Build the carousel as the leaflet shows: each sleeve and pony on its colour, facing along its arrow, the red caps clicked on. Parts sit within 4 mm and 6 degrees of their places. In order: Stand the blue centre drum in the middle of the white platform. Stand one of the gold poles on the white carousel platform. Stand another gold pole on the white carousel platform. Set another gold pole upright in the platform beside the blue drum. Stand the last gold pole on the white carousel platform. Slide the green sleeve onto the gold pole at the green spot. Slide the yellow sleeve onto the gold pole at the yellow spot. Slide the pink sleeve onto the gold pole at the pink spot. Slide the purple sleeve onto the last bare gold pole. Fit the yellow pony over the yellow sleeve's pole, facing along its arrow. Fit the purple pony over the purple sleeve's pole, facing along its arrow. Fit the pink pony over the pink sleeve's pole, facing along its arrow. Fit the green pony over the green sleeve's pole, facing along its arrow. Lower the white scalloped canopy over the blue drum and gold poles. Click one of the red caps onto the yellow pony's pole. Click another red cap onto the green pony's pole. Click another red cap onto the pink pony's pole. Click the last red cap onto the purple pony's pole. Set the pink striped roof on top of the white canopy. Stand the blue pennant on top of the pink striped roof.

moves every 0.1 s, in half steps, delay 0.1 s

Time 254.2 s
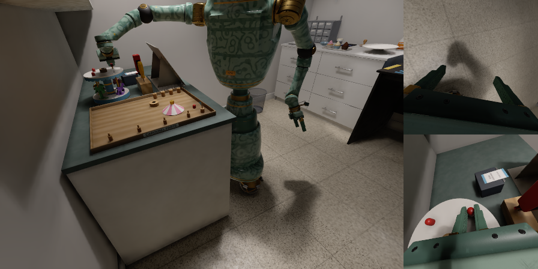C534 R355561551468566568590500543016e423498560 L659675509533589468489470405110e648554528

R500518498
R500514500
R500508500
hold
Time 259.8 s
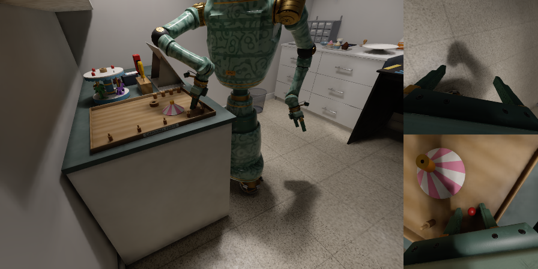C534 R485605471468594511533500594040e449524505 L659675509533589468489470405110e647554528

hold
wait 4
R502498500500500500460
hold
hold
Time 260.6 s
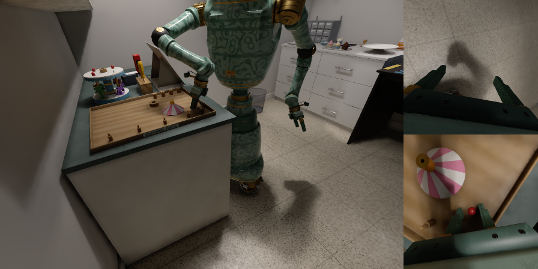C534 R485605471468594511533500594020e449524505 L659675509533589468489470405110e647554528

hold
R500488500
R500464500500502500500
R496432502500506500500
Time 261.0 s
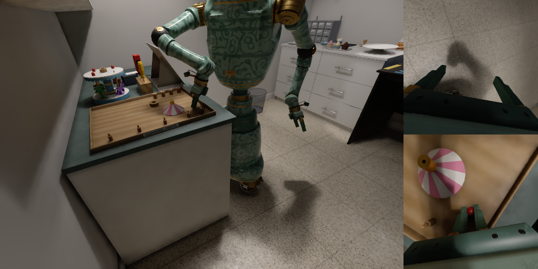C534 R485603471468594511533500594016e449524505 L659675509533589468489470405110e647554528

R491404505500510500500
R476390511500516500500
R455392521502520500500
R432408532502522500500
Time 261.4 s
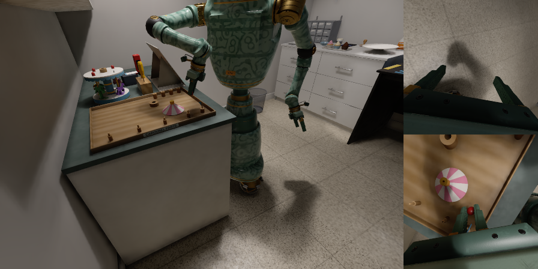C534 R482583472469594513541501591016e444512507 L659675509533589468489470405110e647554528

R411430540502524500500
R398454546502528500500
R391470549502530500500
R387480553502530502500
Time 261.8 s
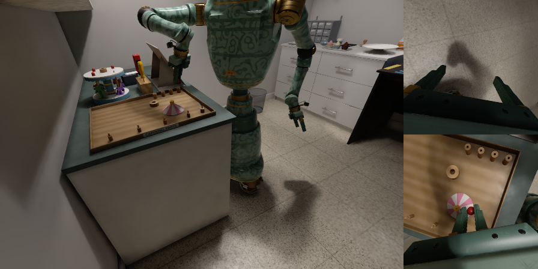C534 R463570480472594519557500582016e433502521 L659675509533589468489470405110e647554528

R387484553502530502500
R387486551502532502500
R387488551500534500500
R389486551500534500500
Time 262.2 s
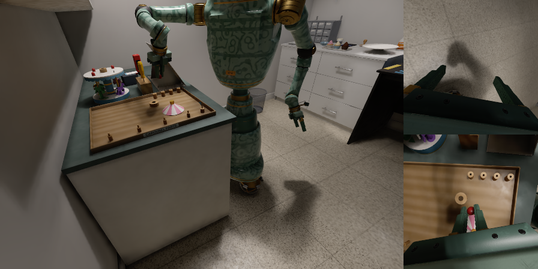C534 R440567491477594525573500568016e425499540 L659675509533589468489470405110e647554528

R387486553500532502500
R387486553502532502500
R387486551502532502500
R387486551502530502500
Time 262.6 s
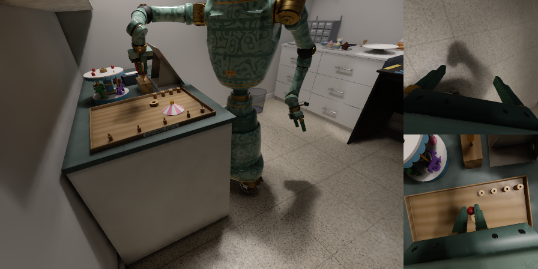C534 R414564502485594530589499546016e423498557 L659675509533589468489470405110e647554528

R387486551502528502500
R387486551500526502500
R385486549500524502500
R387486549500520502500
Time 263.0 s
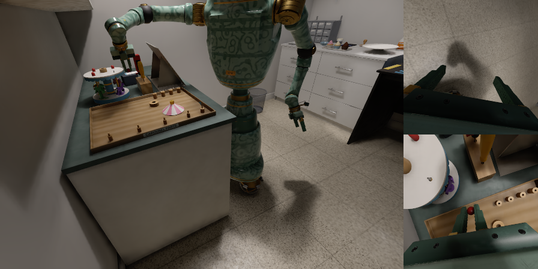C534 R390561512491594533596499529016e423498561 L659675509533589468489470405110e647554528

R392486547502518502500
R404488543502514502500
R428492532502508502500
R455494519
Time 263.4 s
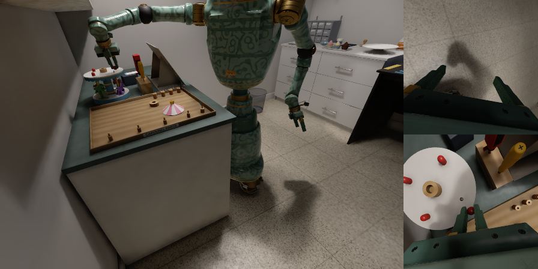C534 R372559520495594534598499519016e423498557 L659675509533589468489470405110e647554528

R479496510
R494498501500500502500
R500500500
hold
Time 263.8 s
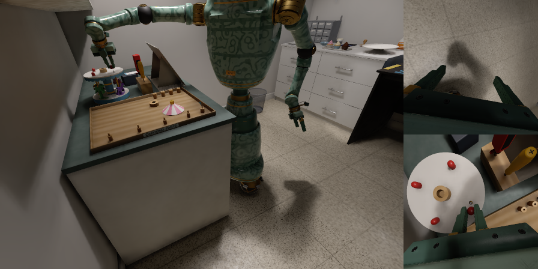C534 R368558522494594534598500518016e423498554 L659675509533589468489470405110e647554528

R501500506
R500502514
R498506520
R498514518502502502500
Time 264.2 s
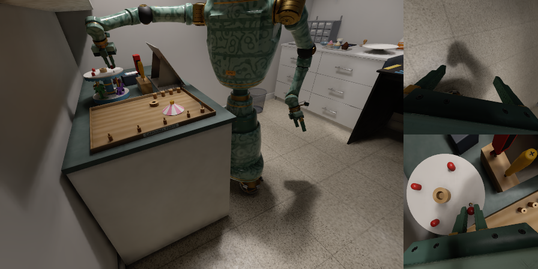C534 R368559524494594534598500518016e423499557 L659675509533589468489470405110e647554528

R499516512
R500514504
R500512502
R500512500
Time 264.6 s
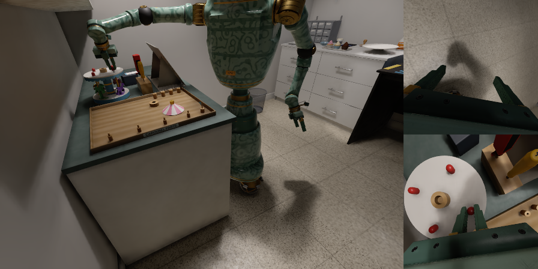C534 R368562525493594534598501518016e422500558 L659675509533589468489470405110e647554528

R500510500
hold
hold
hold
hold
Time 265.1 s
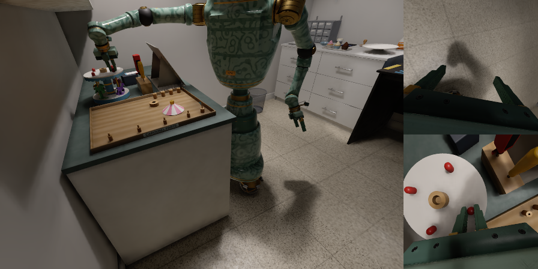C534 R368564525493594534598501517016e422501557 L659675509533589468489470405110e647554528

hold
R502498502
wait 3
R500508500
R500514502
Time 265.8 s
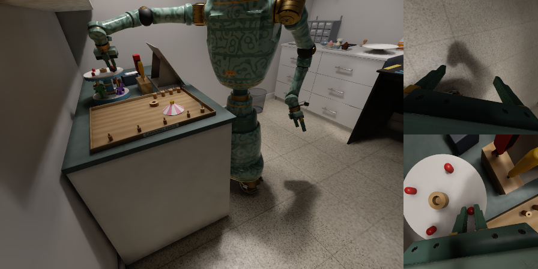C534 R368564526493594534598501517016e422501558 L659675509533589468489470405110e647554528

R500518504
R500524504
hold
hold
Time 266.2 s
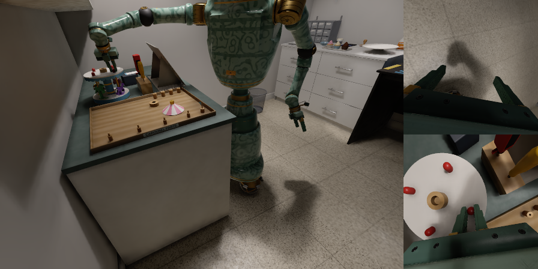C534 R368565526493594534598501517016e422501557 L659675509533589468489470405110e647554528

R498508502
R500498502
R500484500
R502474500
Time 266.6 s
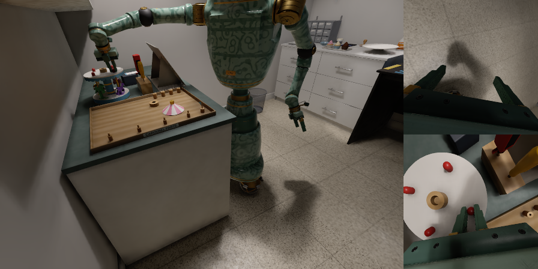C534 R368565526493594534598501518016e422501558 L659675509533589468489470405110e647554528

R502476500
hold
hold
hold
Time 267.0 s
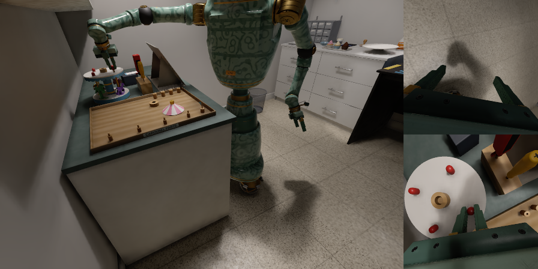C534 R368561526493594534598501518016e422500558 L659675509533589468489470405110e648554528

hold
R500508500
R500518500
R498520500
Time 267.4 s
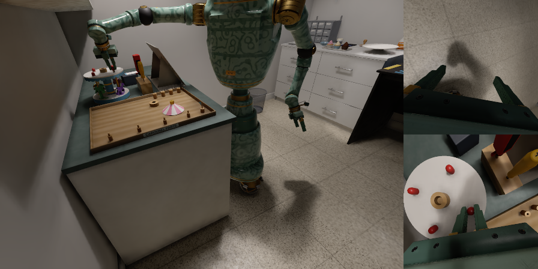C534 R368562526493594534598501517016e422500558 L659675509533589468489470405110e648554528

R500514500
hold
hold
hold
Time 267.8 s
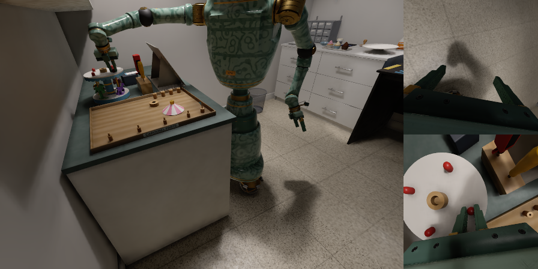C534 R368565526493594534598501518016e422501558 L659675509533589468489470405110e647554528

R500500500500500500518
R502496502
R502480502
R502460500
R504446497e502468502
